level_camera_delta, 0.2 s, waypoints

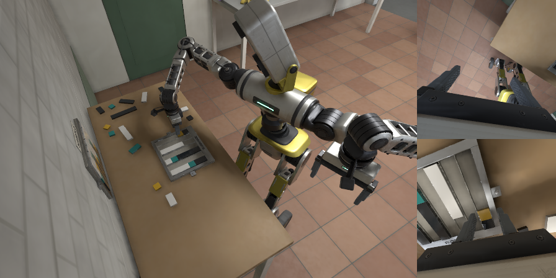R -214 921 876, 0 100 0, -41 0 91, 46. L 303 598 342, 0 100 0, -72 0 69, 110. Base. Camera 975, -4 75 66, 100 5 0

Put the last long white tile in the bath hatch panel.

R450492505500526500500 L500500500
